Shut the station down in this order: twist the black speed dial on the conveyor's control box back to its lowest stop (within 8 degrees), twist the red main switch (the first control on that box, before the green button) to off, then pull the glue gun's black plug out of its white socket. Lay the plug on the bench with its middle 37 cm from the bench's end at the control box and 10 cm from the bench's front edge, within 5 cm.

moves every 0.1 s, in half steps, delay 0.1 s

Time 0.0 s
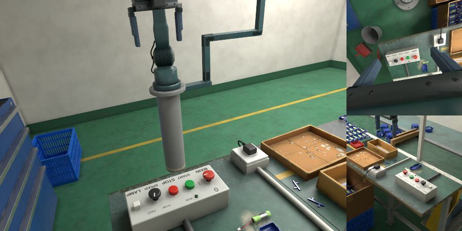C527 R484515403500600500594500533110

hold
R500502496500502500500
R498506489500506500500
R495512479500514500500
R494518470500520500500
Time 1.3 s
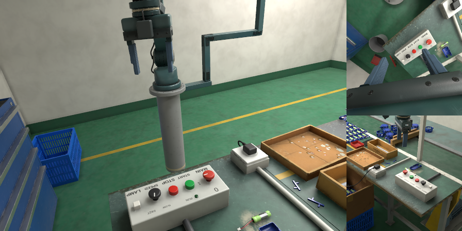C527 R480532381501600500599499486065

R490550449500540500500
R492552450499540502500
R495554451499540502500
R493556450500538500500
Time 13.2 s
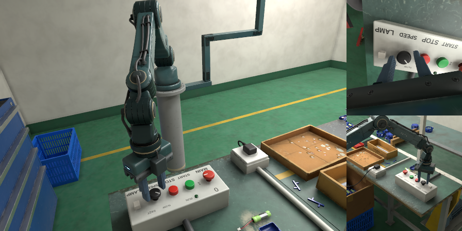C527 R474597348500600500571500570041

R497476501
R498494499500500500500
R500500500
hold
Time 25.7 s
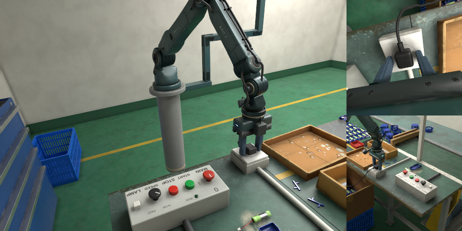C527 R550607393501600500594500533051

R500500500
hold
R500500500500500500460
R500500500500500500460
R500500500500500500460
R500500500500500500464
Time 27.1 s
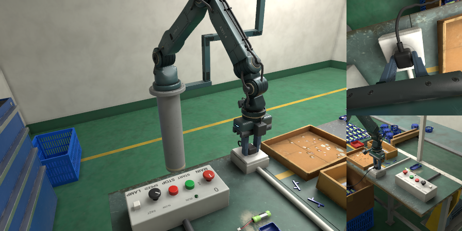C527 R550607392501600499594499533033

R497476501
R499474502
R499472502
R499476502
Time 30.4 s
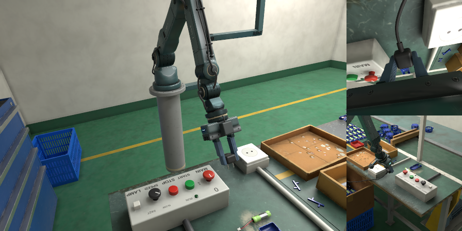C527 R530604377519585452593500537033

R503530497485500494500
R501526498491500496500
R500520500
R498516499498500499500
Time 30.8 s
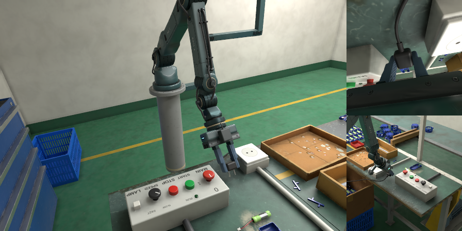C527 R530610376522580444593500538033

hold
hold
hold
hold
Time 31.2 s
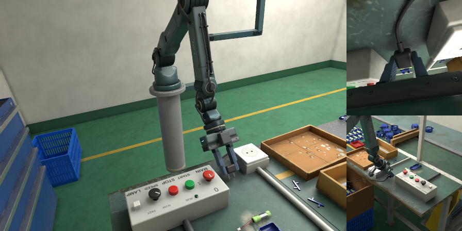C527 R530612376523579443593500538033

hold
R500506500
R500510500
R500512500
R500510500
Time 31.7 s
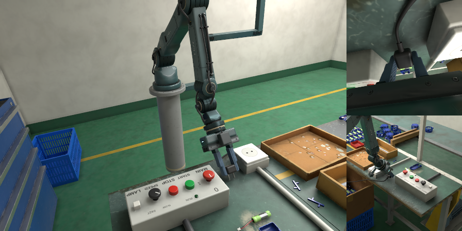C527 R530613376523579443593500538033

hold
hold
hold
R501502503500500500521
hold
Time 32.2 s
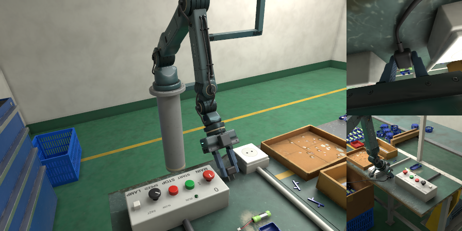C527 R530614376523579443593500538033

hold
hold
hold
hold
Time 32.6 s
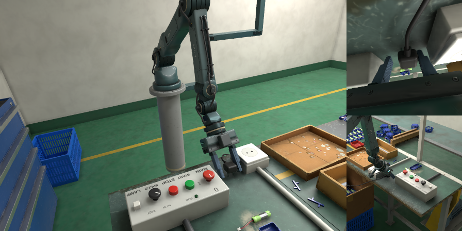C527 R530614376523579443593500538054

R497492501
R493478506
R491460513
R490446522
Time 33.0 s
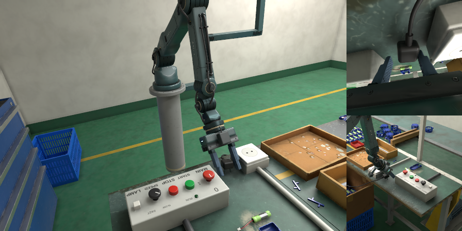C527 R530612377523579443593500538054

R488436525
R488434525
R489434524
R492436521
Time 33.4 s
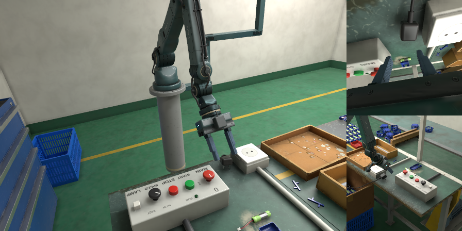C527 R527600382523579443593500538054

R493442519
R494452517
R493468512
hold
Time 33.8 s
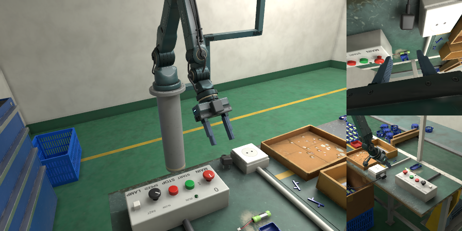C527 R526589385523579443593500538054

R499496502
hold
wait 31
R503510503504504500489
R505520508510508502500
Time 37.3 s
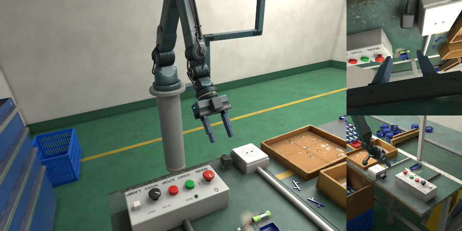C527 R526588386523579443593500538054

R509534514516512504500
R511540515519514505500
R513544516522516504500
R511544517522516504500
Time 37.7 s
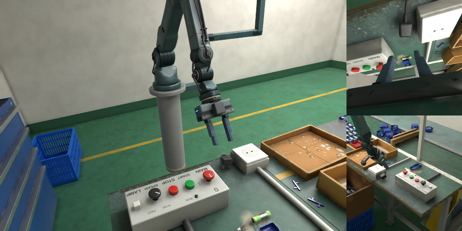C527 R527593388517584449595499531043

R508546514521516506500
R505546510521516506500
R503540503518514505500
R503530499514510503500
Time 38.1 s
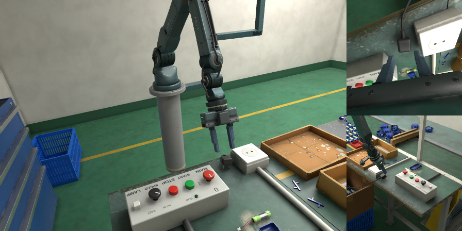C527 R529602391509591460598499520043

R501518496
hold
hold
hold
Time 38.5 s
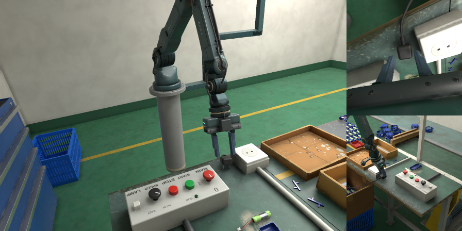C527 R529606390506594466599499516043

R500508500
R502516501
R503524499
R501524496
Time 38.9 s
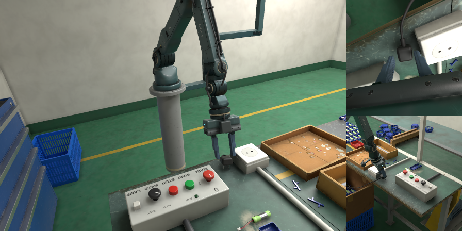C527 R529608390506594466599499516043

R500524494
R500518494
R501510496
hold
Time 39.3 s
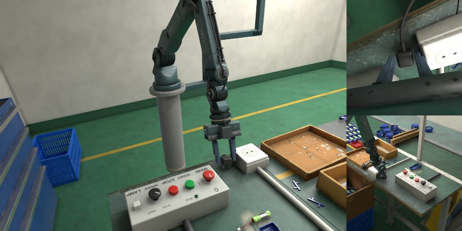C527 R529613389506594466599499516043

hold
R500500500502500501496
hold
hold
hold
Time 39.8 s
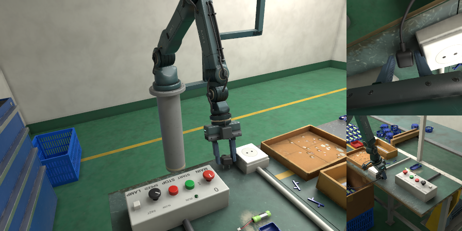C527 R530613389506594466599499516043

R500500500500500500496
hold
R500500500500500500496
hold
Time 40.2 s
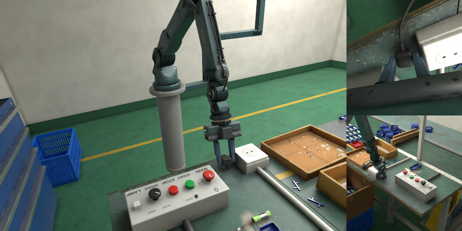C527 R530613389506594466599499516035

R500500500500500500496
hold
R500500500500500500496
hold
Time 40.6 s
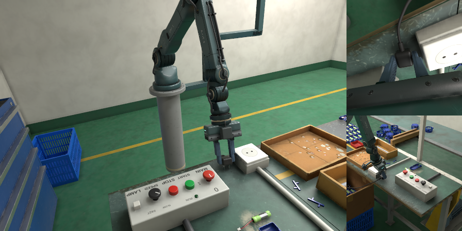C527 R530613389506594466599499516033

hold
hold
hold
R499496497498500499500
R498492493494500498500
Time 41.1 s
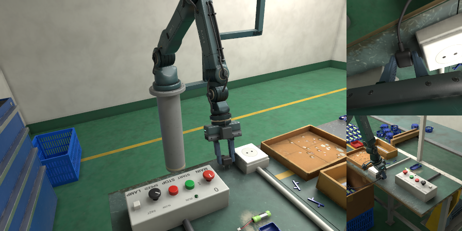C527 R530613389506594466599499516033

R500490483492502499500
R502492477490502498500
R503494469486502497500
R502496467484502498500
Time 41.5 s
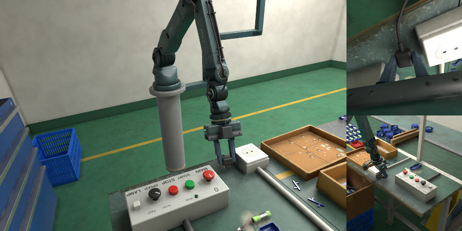C527 R530611387507592462599499515033

R500500466484504498500
R501504468484504498500
R500506472485504499500
R502506477487502499500
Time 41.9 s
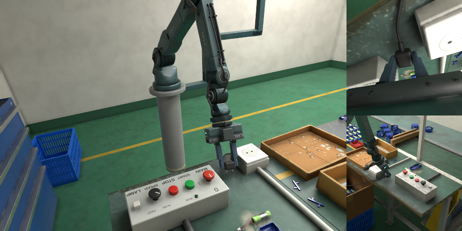C527 R530611380507588453599499513033

R504506484492500499500
R503508493
R501508498498500499500
R500506500
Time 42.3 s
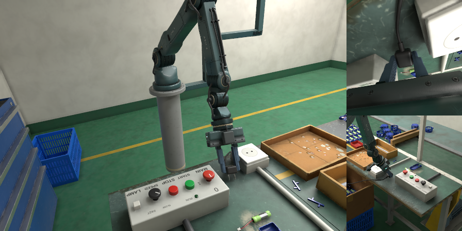C527 R530612377507585448599499512033

hold
hold
hold
hold
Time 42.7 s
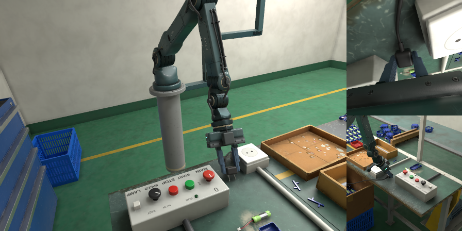C527 R530613377508585447599499512033

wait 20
R500502500500500500515
R500502500500500500506
hold
hold
R501500498498500499496
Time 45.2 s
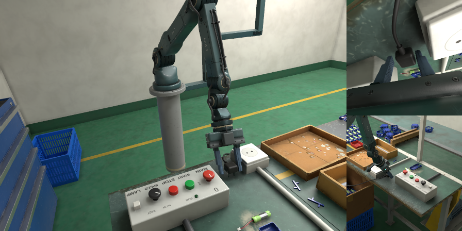C527 R530613377508585448599499512041

hold
hold
R500500500500500500496
hold
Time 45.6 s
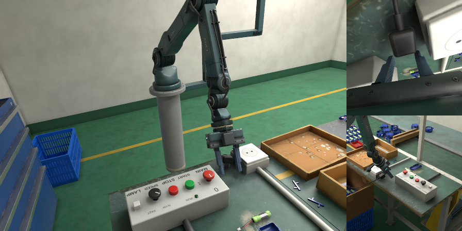C527 R530613377508584447599499512044

hold
hold
hold
hold
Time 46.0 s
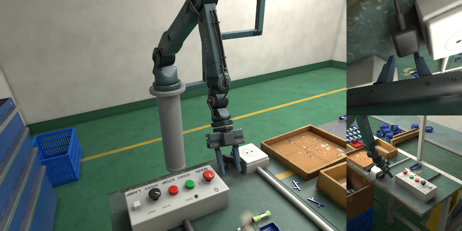C527 R530613377508585447599499512040

hold
hold
hold
hold
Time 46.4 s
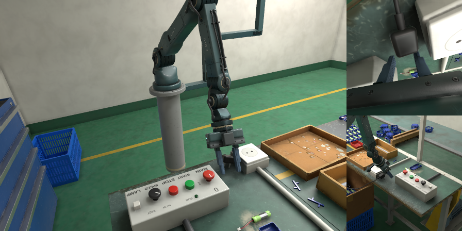C527 R530613377508585447599499512040

hold
hold
hold
hold
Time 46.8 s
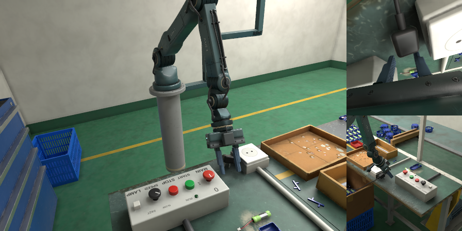C527 R530613377508585447599499512040

hold
hold
hold
hold
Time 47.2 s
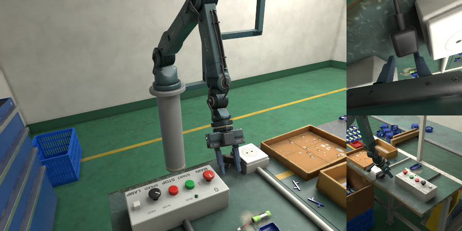C527 R530613377508585447599499512040

hold
hold
hold
hold
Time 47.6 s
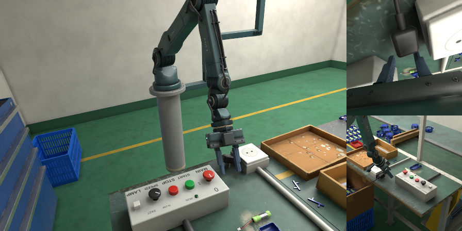C527 R530613377508585447599499512040

hold
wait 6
R502496507
R505494515501500498500
R509492521501498498500
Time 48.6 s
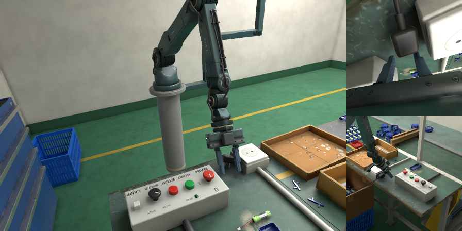C527 R531613377508585447599499512040

R509492521501498496500
R507492520
R506494517501498498500
R505496510501498498500
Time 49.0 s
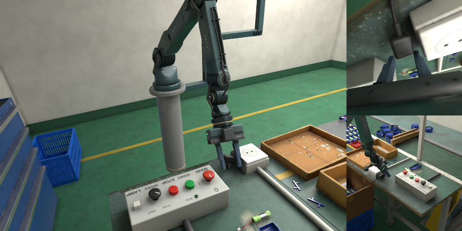C527 R532612381510585448599496513040

R502498507
hold
hold
hold
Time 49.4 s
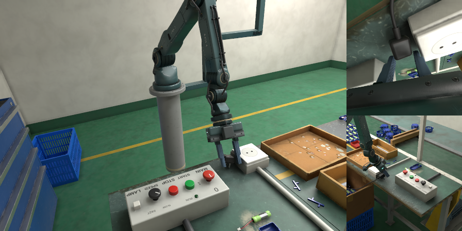C527 R533611383511585448599496514040

R499500508
R496500516
R495498519
R496498516
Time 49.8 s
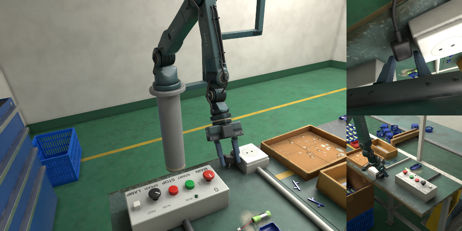C527 R532611385511585448599496514040

R495498513
R496500509
R496500505
hold
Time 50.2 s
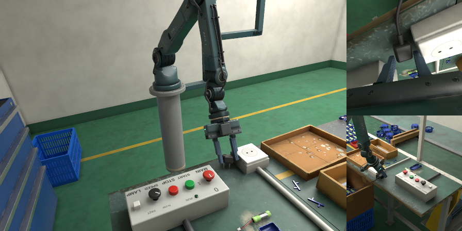C527 R531611387511585448599496514040

hold
R500500500500500500493
hold
hold
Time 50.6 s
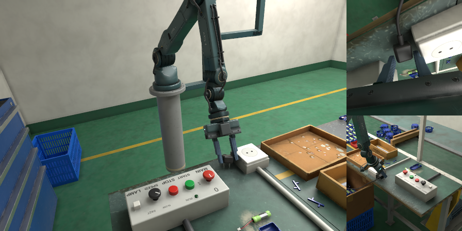C527 R531611387511585448599496514040

R500500500500500500493
hold
hold
R500500500500500500493
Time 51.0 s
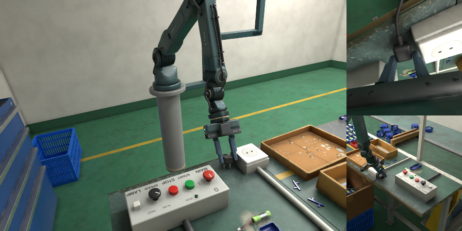C527 R531611388511585448599496514035

hold
hold
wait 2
R499498497502500501490
R498494495506500502500
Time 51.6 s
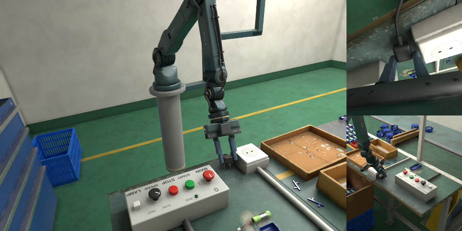C527 R531611388511585448599496514035

R497492490510500502500
R497492486516500504500
R499494480520500503500
R499496476526500506500
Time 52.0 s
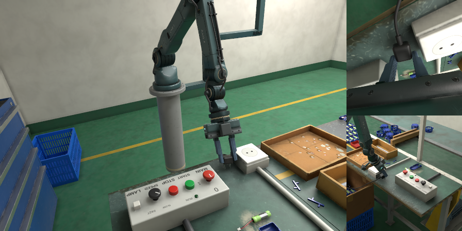C527 R531610386510588454599496514034

R499500474530500505500
R498500471532500506500
R500502472532500506500
R499502474532500506500
